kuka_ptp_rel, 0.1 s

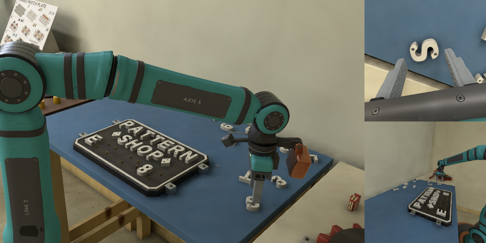R joints 60 -4 109 0 74 14, 335 -476 48, 0 0 -100, 96 27 0, 58. Camera -516 -557 652, 85 29 -44, 34 -94 4

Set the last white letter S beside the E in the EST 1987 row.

PTP_REL {A1 0.10, A2 0.13, A3 0.63, A4 0.00, A5 -0.75, A6 -0.10}
